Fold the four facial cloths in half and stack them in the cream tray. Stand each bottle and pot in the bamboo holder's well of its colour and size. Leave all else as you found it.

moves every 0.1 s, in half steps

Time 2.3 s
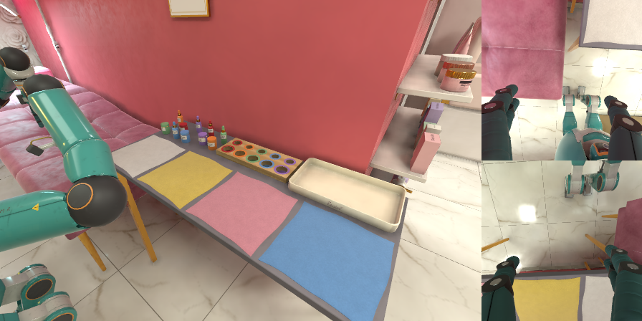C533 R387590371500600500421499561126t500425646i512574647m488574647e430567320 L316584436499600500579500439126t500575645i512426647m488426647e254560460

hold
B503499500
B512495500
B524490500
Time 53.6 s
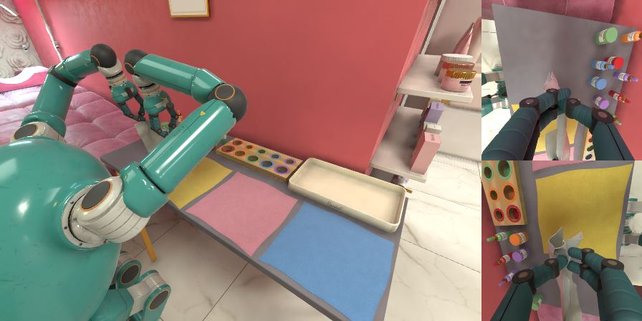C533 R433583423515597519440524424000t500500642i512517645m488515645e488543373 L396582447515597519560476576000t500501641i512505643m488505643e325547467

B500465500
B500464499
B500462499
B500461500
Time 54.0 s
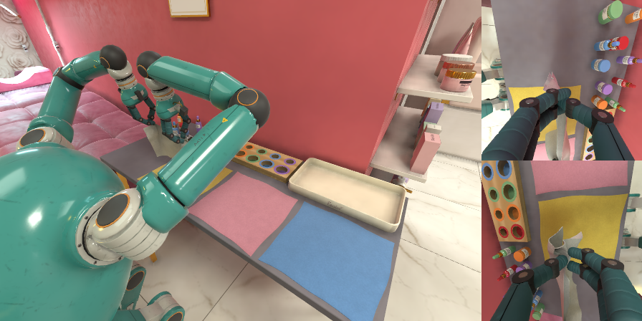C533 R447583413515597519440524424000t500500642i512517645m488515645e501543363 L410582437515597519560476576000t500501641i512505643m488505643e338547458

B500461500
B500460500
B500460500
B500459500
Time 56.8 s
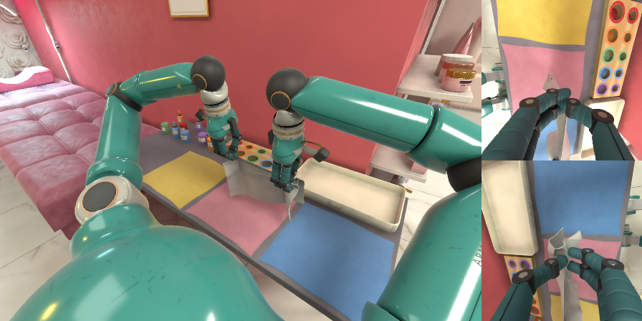C533 R524583353515597520440525424000t500500642i512517645m488515645e578543304 L487582378515597519560476576000t500501641i512505643m488505643e415547399

R500500500 B500493500
B500495500
hold
hold
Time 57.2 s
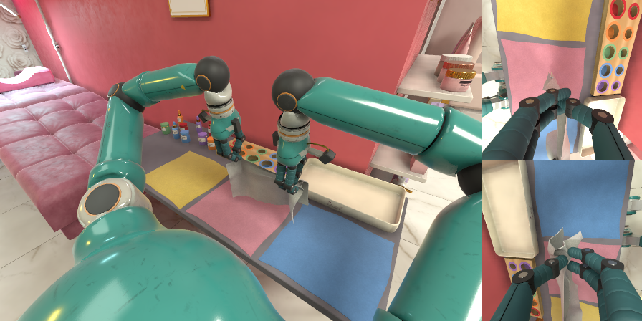C533 R526583352515597520440525424000t500500642i512517645m488515645e579543303 L489582376515597519560476576000t500501641i512505643m488505643e416547398

hold
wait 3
R500500500 L500500500
hold
R503500499 L503500499
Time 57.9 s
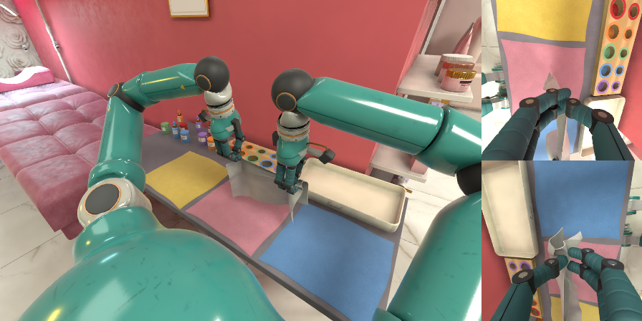C533 R526583352515597520440525424000t500500642i512517645m488515645e579543303 L489582376515597519560476576000t500501641i512505643m488505643e416547398

R512500497 L512500497
R525500493 L525500493
R533500490 L533500490
R538498488 L537502490
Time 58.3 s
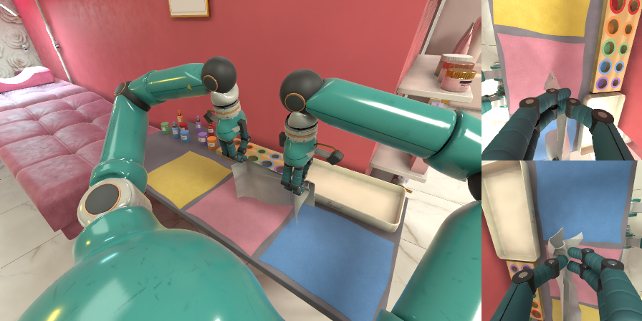C533 R529583351515597520440525424000t500500642i512517645m488515645e582544300 L493582375515597519560476576000t500501641i512505643m488506643e422546398

R542498488e526502466 L542502488
R545498487e526492457 L545500487
R548498486501500498500e526490452 L548500486501500498500
R549498484e525496454 L550502487
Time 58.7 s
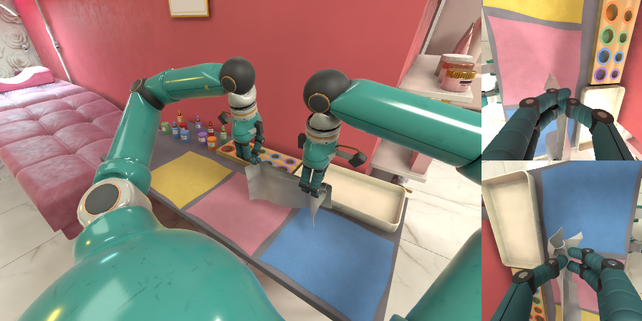C533 R540582348516597520440525424000t500500642i512517645m488515645e588543291 L503582372515597519560475576000t500501641i512505643m488506643e432545399

R550500485 L550502487
R550500487 L550500487
R550498487 L550500487503500499500
R550498487503500499500 L548500486
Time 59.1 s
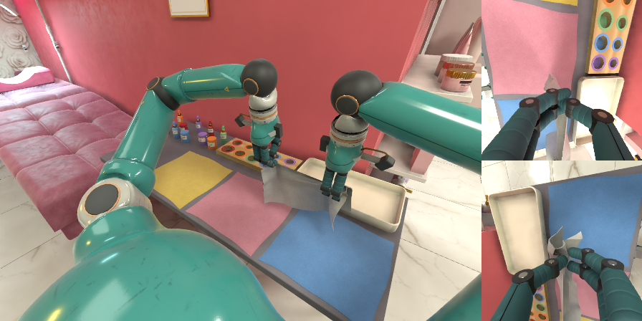C533 R551582345516597520441526424000t500500642i512517645m488515645e593545283 L514582369516597520560475576000t500501641i512505643m488506643e444544397

R550500487 L550500487
R550500487 L550502487
R549500489 L548502491501500498500
R547500492501500498500 L547504492e537494486
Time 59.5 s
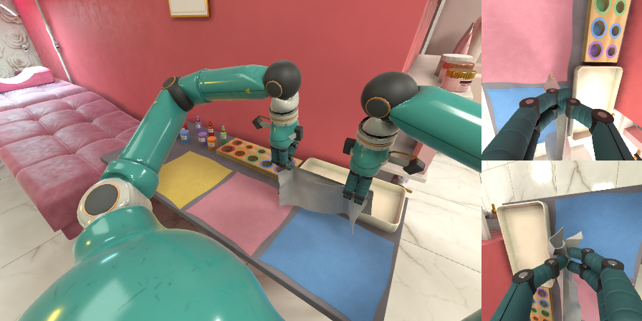C533 R561582342516596521441527424000t500501642i512517645m488515645e597548275 L525582367516597521560474576000t500501641i512505643m488506643e454543395

R547502499 L547504499
R543504506 L545504507503498499500
R541506516e506506487 L541508516
R538508523503500499500e502504495 L536510522501500498500
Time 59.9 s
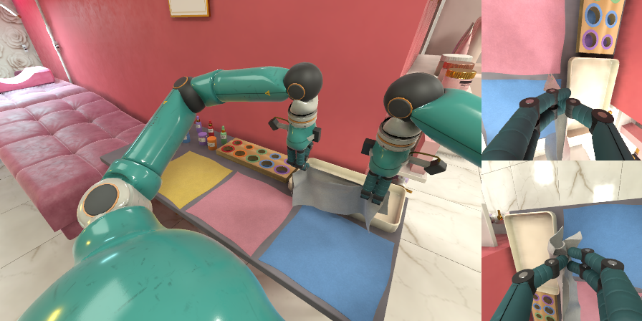C533 R570582343517596522441527424000t500501642i512517645m488515645e599550271 L533583367516596522559473576000t500501641i512505643m488506643e462543392

R535510529 L533512530501500498500
R531514533 L533514534
R530516535501500498500 L532516536501500498500
R530516537 L528516536
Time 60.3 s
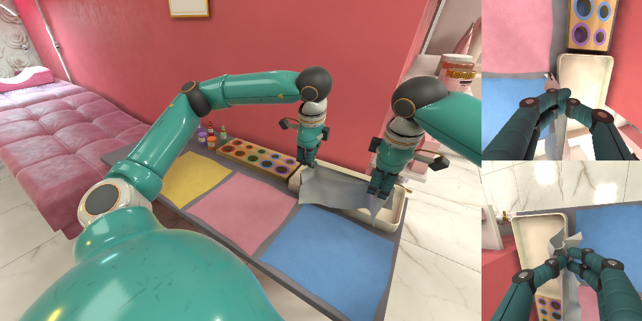C533 R577585349517596523441528424000t500501642i512517645m488515645e599552273 L541586374516596522559473576000t500501641i512505643m488506643e465546392

R526518535 L526518535503500499500
R525520533503500499500 L524520535
R525520533 L525522533503500499500
R523522532 L524522530
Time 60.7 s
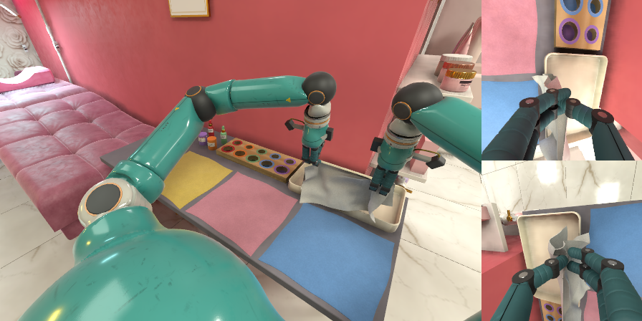C533 R584590358518596524441529425000t500501642i512517645m488515645e599555277 L548590382517596523559471575000t500501641i512505643m488506643e468549392

R522524529 L522524529501500498500
R522526529503500499500e498508514 L522526529
R522526529e498508514 L522526529501500498500
R523526528e498510514 L522526529503498499500
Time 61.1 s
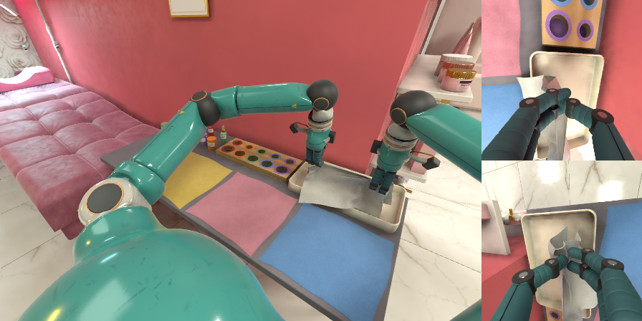C533 R589595364518595524441530425000t500501642i512517645m488514645e599558281 L552596389518596523559471575000t500501641i512505643m488506643e470553392

R523528528e498514514 L522526529
R522528529503500499500e498520519 L520530529
R520526529e499522517 L520528529501500498500
R520526529 L520528529
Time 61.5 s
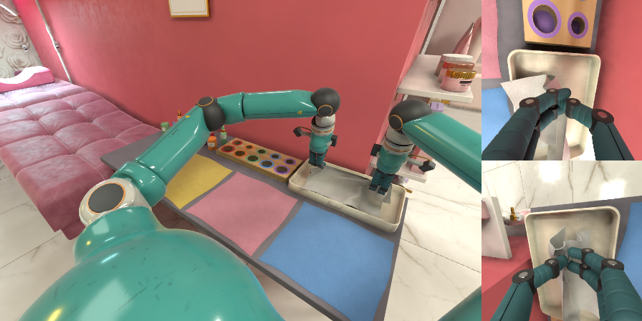C533 R594601371518595525441531425000t500501642i512517645m488514645e598561285 L557602395518595524558470576000t500501641i512505643m488506643e473556392

R521528527 L518528528
R520530524 L519530526
R520528524 L519526526
R518524523 L518526523
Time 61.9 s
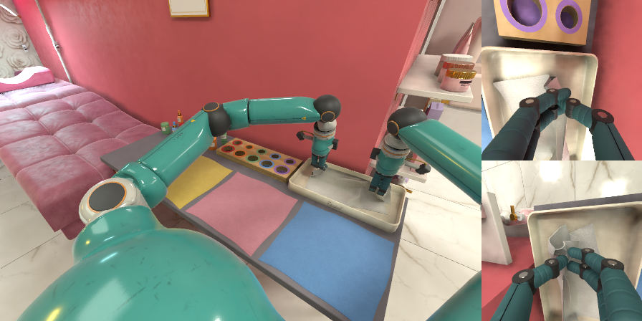C533 R598607376519595525442531425000t500501642i512517645m488514645e597565289 L561607400519595524558470576000t500501641i512505643m488506643e476560391

R514522522 L514526522
R515522520 L513526519
R514522517 L513522519
R513520515 L512520516
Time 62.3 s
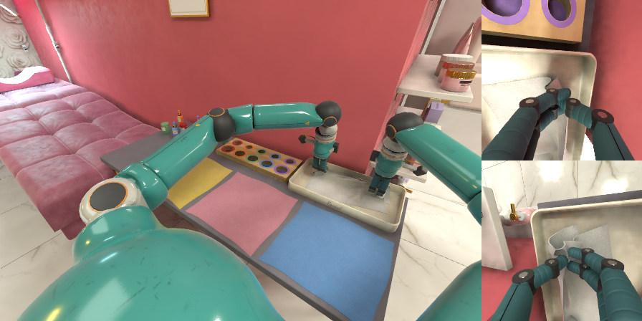C533 R601612381519595525442531425000t500501642i512517645m488514645e596568292 L565613405519595524558470576000t500501641i512505643m488506643e479564390

R511516514 L509518515
R510514513 L508514512
R507512510 L507510510
R504508506 L506508507
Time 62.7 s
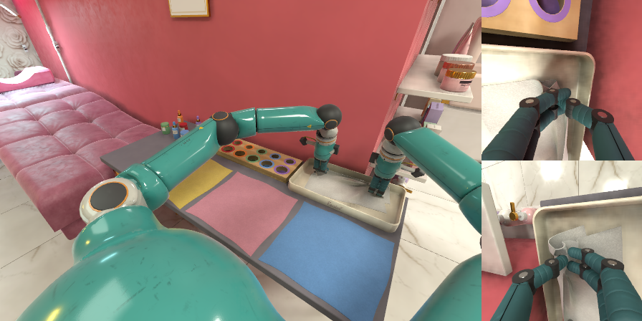C533 R603615383519595525442531425000t500501642i512517645m488515645e595569294 L567616407519595524558470576000t500501641i512505643m488506642e481566389

R503504503 L503506503
hold
Lt500483489
hold
Rt500518488m500483493
Rt500507495i500488496m500490496
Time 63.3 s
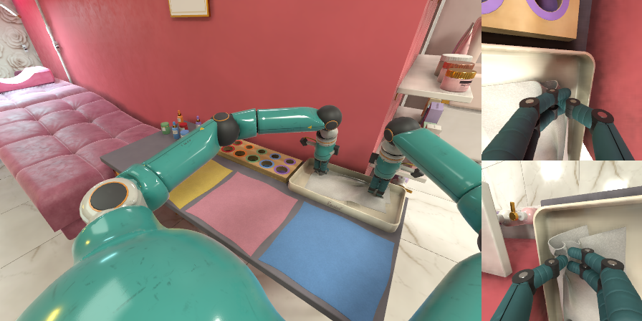C533 R604616384519595525442532425000t500501642i512517645m488515645e595570295 L567617408519595524558469576000t500501641i512505643m488506643e482566389

Rt500488502i500498500m500501500
Rt500477503i500505501m500507501
Rt500476504i500507502m500509502
Rt500485502i500506501
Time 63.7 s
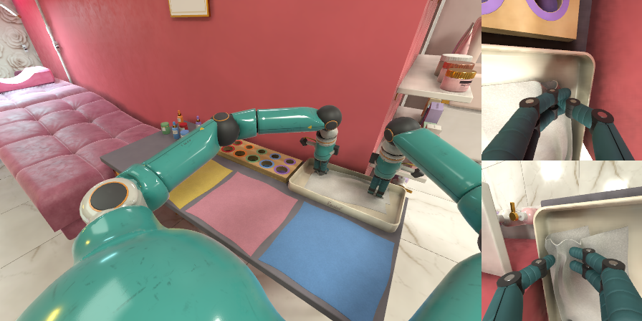C533 R604616384519595525442532425021t500481645i512519646m488519646e595570295 L567617408519595524558469576000t500501641i512505643m488506643e481566389

Rt500495501m500503501
hold
R500498500
hold
R499498497
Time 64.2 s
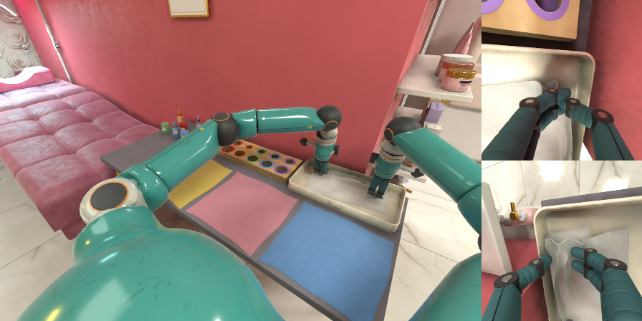C533 R604616384519595525442532425028t500477646i512522646m488522647e595570295 L567617408519595524558469576000t500501641i512505643m488506643e481566389

hold
R499498497
R498496499
R496492498
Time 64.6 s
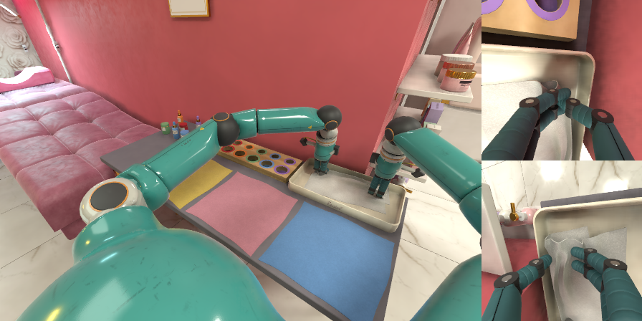C533 R603615383519595525442532425028t500476646i512522646m488522647e595569294 L567617408519595524558469576000t500501641i512505643m488506642e482566389

R497488497
R497484497
R497480497
R495478496
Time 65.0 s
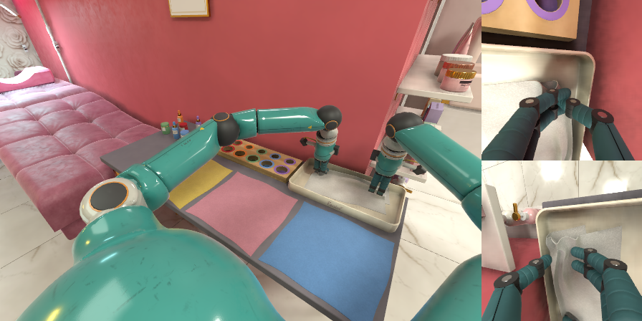C533 R603612382519595525442532425028t500476646i512522646m488522647e595568294 L567617408519595524558469576000t500501641i512505643m488506642e482566389

R496476494
R495476491
R496478494
R496482494
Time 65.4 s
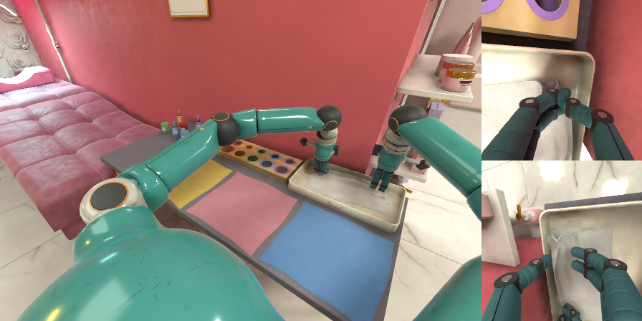C533 R602607381519595525442532425028t500476646i512522646m488522647e595566293 L567617408519595524558469576000t500501641i512505643m488506642e482566389

R497488497
R498492499
R500496500
hold
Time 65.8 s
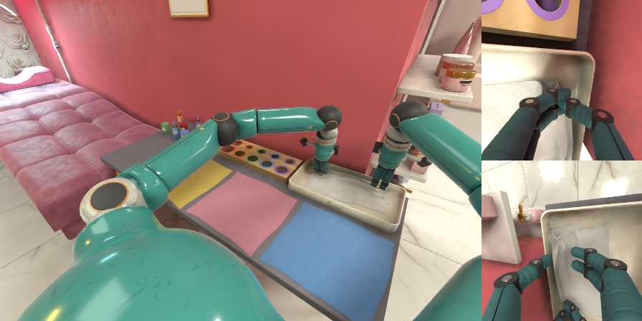C533 R601605381519595525442532425028t500476646i512522646m488522647e595565293 L567617408519595524558469576000t500501641i512505643m488506642e482566389

hold
R503502499t500502500i500499500m500498500
R506504501497500501500t500504499i500498500m500497499
R511508500497500503500t500513496i500491498m500490497
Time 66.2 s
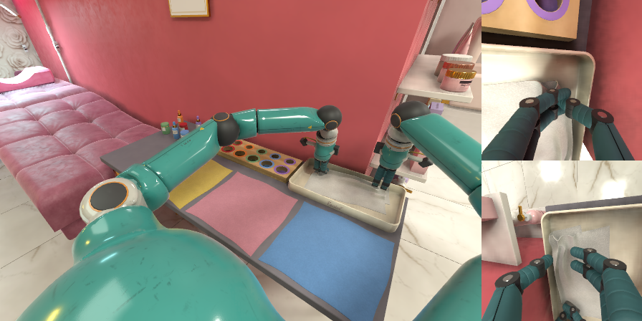C533 R602605381518595524441530425024t500479645i512520646m488520646e595565293 L567617408519595524558469576000t500501641i512505643m488506642e482566389

R511510500497500503500t500503499i500498499m500497499
R516512498495500502500t500511496i500491497m500491497
R516514498494500504500t500496502i500502501m500502501
R515516500494500504500i500502502m500503502
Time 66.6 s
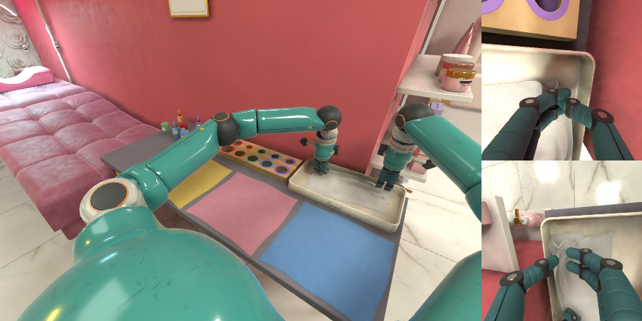C533 R605608380516597521440526424013t500485644i512515645m488515645e594566294 L567617408519595524558469576000t500501641i512505643m488507642e482566389

R514516502497500503500
R513518501497500503500
R511520500495500502500
R509522500495500502500
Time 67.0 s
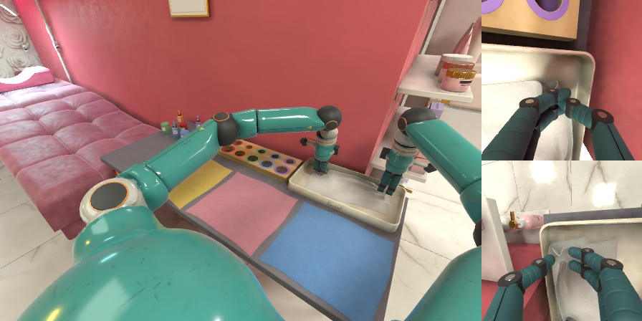C533 R608612380514598517440522423020t500481645i512518647m488518647e593568296 L567617408519595524558469576000t500501641i512505643m488507642e482566389

R506520501e499504502
R504518502e501502498
R502516501
R499514502
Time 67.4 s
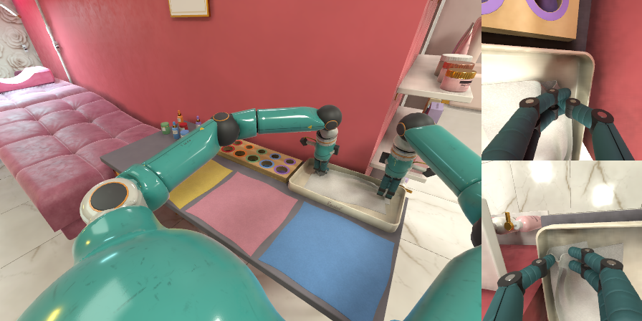C533 R609616380514598517440522423020t500481645i512518647m488518647e593569297 L567617408519595524558469576000t500501641i512505643m488507642e481566389

R499510502
hold
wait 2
R500502500t500505500i500495500m500495500
R500504500
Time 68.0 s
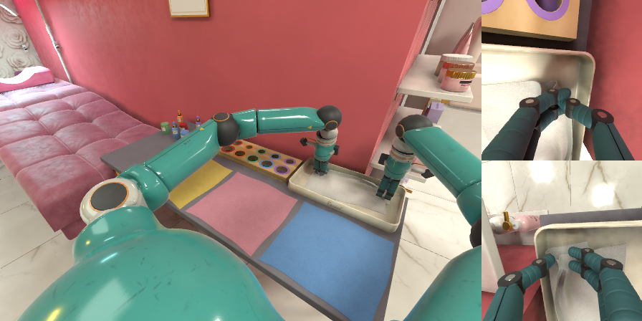C533 R609617381514598517440522423018t500482645i512517647m488517647e593570297 L567617408519595524558469576000t500501641i512505643m488507642e482566389

R500504500t500505500i500494500m500494500
R499504502t500505500i500494500m500494500
Rt500505500i500494500m500494500
R500502500t500505500i500494500m500494500
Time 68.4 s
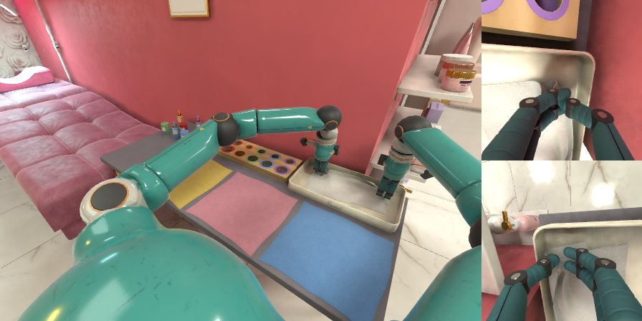C533 R608618381514598517440522423006t500488645i512511647m488511647e593570297 L567617408519595524558469576000t500501641i512505643m488507642e482566389

R502502501t500505500i500494500m500494500
Rt500505500i500494500m500494500
R500502500t500505500i500494499m500494499
Rt500506499m500494499
